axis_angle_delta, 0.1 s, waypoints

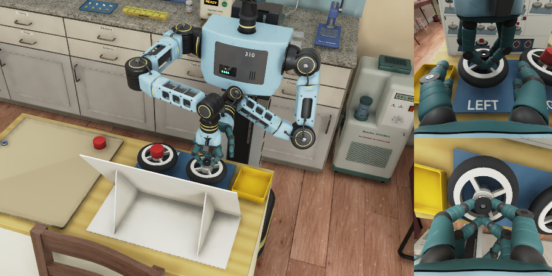R 443 -10 100, 0 0 -100, 21 -98 0, 20, tips 19 -18 130, 19 19 130, -19 3 130, -19 -6 130. L 388 -5 108, 93 -1 -37, -1 -100 0, 112, tips 19 66 131, 19 -66 131, -19 -66 131, -19 66 131. Base. Camera 1495 290 1112, -73 -21 -64, -31 95 4

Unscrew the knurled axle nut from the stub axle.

right position: 0.9 -1.2 0.2; rotation: 0.00 -0.01 1.00 52.0; gripper: 0.6; thumb: 0.0 3.0 -1.6; index: 0.0 -4.4 -3.2; middle: 0.0 -4.1 -3.9; ring: 0.0 4.1 -3.7
left position: 0.0 -0.1 0.1; rotation: -0.03 -0.96 0.27 0.3; middle: 0.0 0.0 0.0; ring: 0.0 0.0 0.0
base: 0.0 0.0 0.1
